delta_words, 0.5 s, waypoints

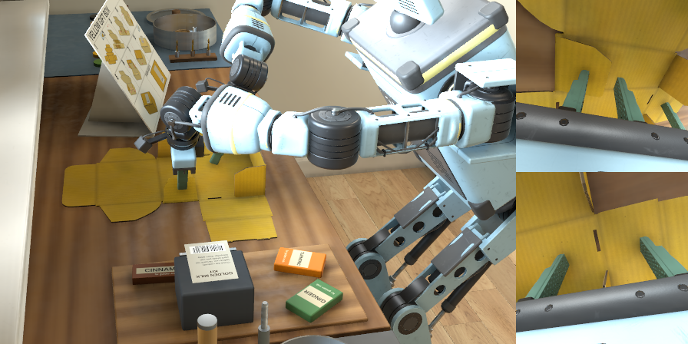R -91 806 1584, -40 91 -8, -18 0 98, 99. L -149 788 1411, -7 93 37, -16 -37 91, 36. Base. Camera 823, 1 48 88, 100 -2 0

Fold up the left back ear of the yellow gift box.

R right 1 down 17 cw 1 tipright 1 open 1 L left 3 up 1 away 4 tipaway 0 open 4
